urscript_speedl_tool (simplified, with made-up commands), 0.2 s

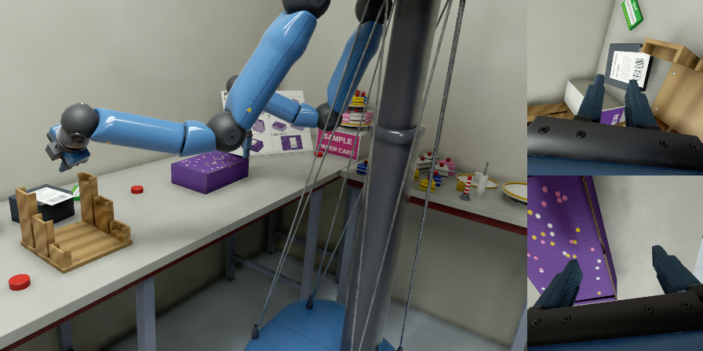R -76 424 1426, -1 100 1, 83 1 -56, 94. L -483 353 1012, -51 61 61, 58 77 -28, 30. Camera 559, 2 34 94, 100 -6 0

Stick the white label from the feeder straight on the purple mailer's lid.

right: speedl(in_tool([0.000, 0.000, 0.000, 0.00, 0.00, 0.00]), a=5)
right: rq_move(0)
left: speedl(in_tool([-0.064, 0.172, 0.126, 0.00, 0.00, 0.00]), a=5)
left: rq_move(174)
